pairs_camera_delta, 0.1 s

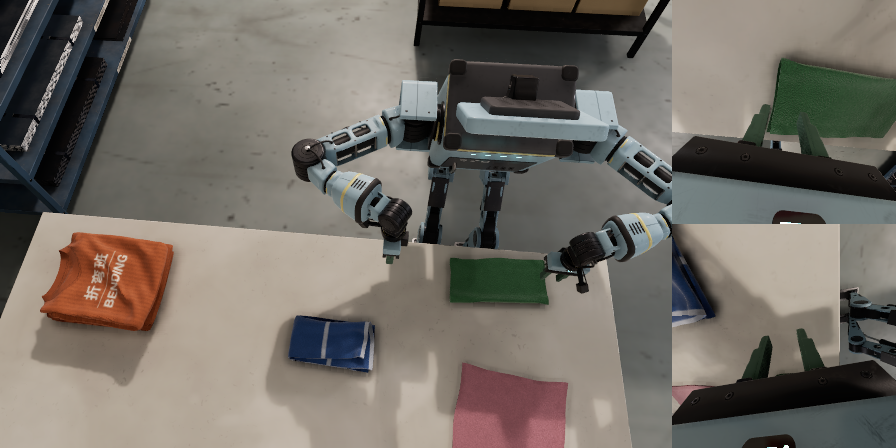R 161 90 1588, 2 54 84, 11 -84 53, 36. L 648 157 1604, -10 44 89, -99 -14 -4, 39. Base. Camera 2418, -3 -46 -89

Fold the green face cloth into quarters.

R: position x=+0 y=+0 z=+0 | L: position x=+0 y=+1 z=+3 | base forward=+0 left=+0 turn_left=+0.0
